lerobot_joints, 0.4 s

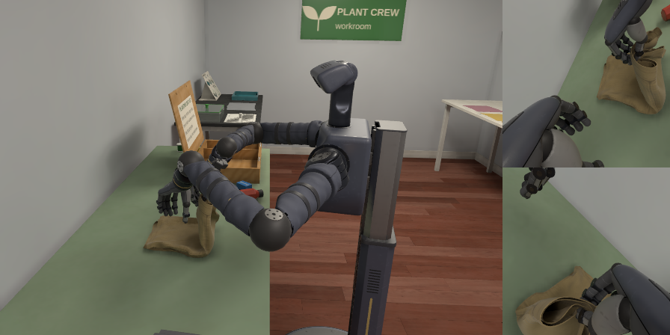R joints 85 12 -85 101 53 -81 70, 512 82 990, -3 -1 -100, 94 34 -3, 1, tips 16 41 123, 19 58 126, 3 56 126, -13 49 122, -28 50 109. L joints 66 74 -54 114 88 -67 1, 499 294 1042, 0 0 -100, -80 60 0, 51, tips 15 -14 125, 21 -80 126, 4 -80 125, -12 -81 122, -28 -83 110. Torso joints 695. Base. Camera 39 1323 1588, 21 -92 -33, -97 -23 2
{"right_j1.pos": 84.6, "right_j2.pos": 12.0, "right_j3.pos": -85.4, "right_j4.pos": 100.7, "right_j5.pos": 52.7, "right_j6.pos": -81.3, "right_j7.pos": 69.6, "right_grip.pos": 1, "right_thumb_x.pos": 16.0, "right_thumb_y.pos": 40.5, "right_thumb_z.pos": 123.2, "right_index_x.pos": 19.5, "right_index_y.pos": 57.7, "right_index_z.pos": 126.1, "right_middle_x.pos": 3.1, "right_middle_y.pos": 55.7, "right_middle_z.pos": 125.7, "right_ring_x.pos": -12.8, "right_ring_y.pos": 48.9, "right_ring_z.pos": 121.6, "right_little_x.pos": -27.6, "right_little_y.pos": 50.2, "right_little_z.pos": 109.4, "left_j1.pos": 65.9, "left_j2.pos": 73.5, "left_j3.pos": -54.1, "left_j4.pos": 113.6, "left_j5.pos": 88.1, "left_j6.pos": -67.3, "left_j7.pos": 1.4, "left_grip.pos": 53, "left_thumb_x.pos": 14.8, "left_thumb_y.pos": -13.6, "left_thumb_z.pos": 124.6, "left_index_x.pos": 21.0, "left_index_y.pos": -79.7, "left_index_z.pos": 125.6, "left_middle_x.pos": 3.9, "left_middle_y.pos": -80.1, "left_middle_z.pos": 125.2, "left_ring_x.pos": -12.2, "left_ring_y.pos": -80.6, "left_ring_z.pos": 121.5, "left_little_x.pos": -27.7, "left_little_y.pos": -82.9, "left_little_z.pos": 109.7, "t1.pos": 695.0, "forward.pos": 0.0, "left.pos": 0.0, "turn_left.pos": 0.0}

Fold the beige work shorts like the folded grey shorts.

{"right_j1.pos": 85.7, "right_j2.pos": 17.6, "right_j3.pos": -85.8, "right_j4.pos": 104.8, "right_j5.pos": 53.5, "right_j6.pos": -82.4, "right_j7.pos": 72.3, "right_grip.pos": 0, "right_thumb_x.pos": 18.3, "right_thumb_y.pos": 61.9, "right_thumb_z.pos": 113.9, "right_index_x.pos": 19.6, "right_index_y.pos": 40.3, "right_index_z.pos": 119.2, "right_middle_x.pos": 4.1, "right_middle_y.pos": 47.9, "right_middle_z.pos": 121.6, "right_ring_x.pos": -12.8, "right_ring_y.pos": 49.3, "right_ring_z.pos": 121.6, "right_little_x.pos": -27.5, "right_little_y.pos": 50.2, "right_little_z.pos": 109.4, "left_j1.pos": 69.3, "left_j2.pos": 65.6, "left_j3.pos": -56.4, "left_j4.pos": 110.3, "left_j5.pos": 86.7, "left_j6.pos": -69.4, "left_j7.pos": 0.6, "left_grip.pos": 54, "left_thumb_x.pos": 15.0, "left_thumb_y.pos": -13.7, "left_thumb_z.pos": 124.6, "left_index_x.pos": 21.0, "left_index_y.pos": -79.4, "left_index_z.pos": 125.6, "left_middle_x.pos": 3.9, "left_middle_y.pos": -80.2, "left_middle_z.pos": 125.2, "left_ring_x.pos": -12.2, "left_ring_y.pos": -80.8, "left_ring_z.pos": 121.5, "left_little_x.pos": -27.6, "left_little_y.pos": -82.9, "left_little_z.pos": 109.7, "t1.pos": 691.7, "forward.pos": 0.0, "left.pos": 0.0, "turn_left.pos": 4.2}
